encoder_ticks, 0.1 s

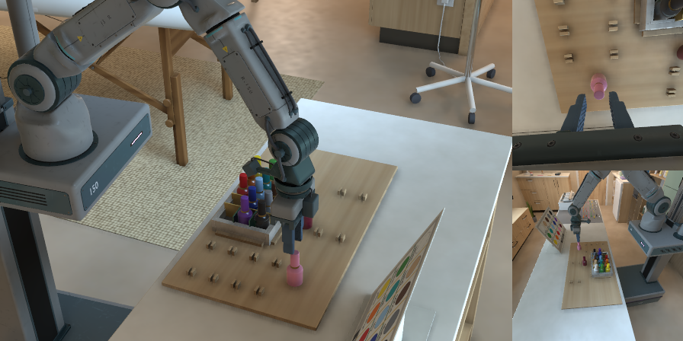R joints 0 46 -10 98 13 37 -12, 592 -68 117, 0 0 -100, 10 100 0, 32. Torso joints 533. Base. Camera 897 -1148 1043, -27 78 -56, 95 31 -3
2045,2575,1930,3162,2190,2469,1917,32,533,0,0,2048

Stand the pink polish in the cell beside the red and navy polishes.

2046,2579,1930,3161,2191,2463,1916,32,533,0,0,2048
